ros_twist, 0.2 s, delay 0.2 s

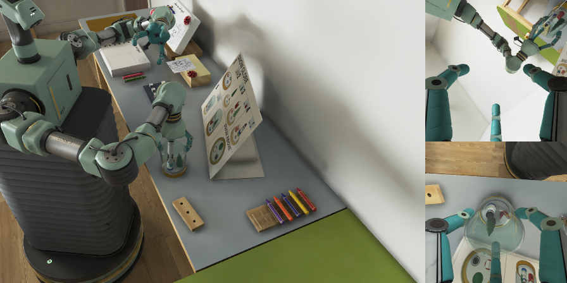R 479 -88 80, -2 -3 -100, -6 100 -3, 82, tips 0 -51 146, 43 21 145, -42 24 146. L 372 189 325, 0 -100 1, 34 0 -94, 106, tips 0 61 146, 52 -30 147, -52 -30 146. Base. Camera 661 -970 959, -4 73 -68, 100 8 3

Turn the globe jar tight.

right_twist: {linear: {x: 0.000, y: 0.000, z: 0.000}, angular: {x: -0.01, y: 0.01, z: -0.56}}
right_gripper: {position: 0.068}
right_thumb: {thumb_x: 0.000, thumb_y: 0.000, thumb_z: 0.000}
right_index: {index_x: 0.000, index_y: 0.000, index_z: 0.000}
right_middle: {middle_x: 0.000, middle_y: 0.000, middle_z: 0.000}
left_twist: {linear: {x: 0.000, y: 0.000, z: 0.000}, angular: {x: 0.00, y: 0.00, z: 0.00}}
left_gripper: {position: 0.106}
left_thumb: {thumb_x: 0.000, thumb_y: 0.000, thumb_z: 0.000}
left_index: {index_x: 0.000, index_y: 0.000, index_z: 0.000}
left_middle: {middle_x: 0.000, middle_y: 0.000, middle_z: 0.000}
cmd_vel: {linear: {x: 0.000, y: 0.000}, angular: {z: 0.00}}
